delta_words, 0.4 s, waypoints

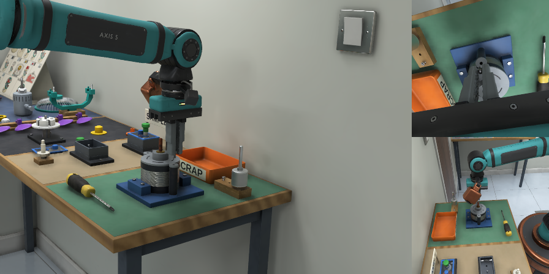R -56 323 1129, 0 100 0, -79 0 -62, 8. Camera 442, 1 25 97, 100 -4 0

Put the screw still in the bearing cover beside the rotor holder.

R right 63 down 5 away 33 tipaway 0 close 8
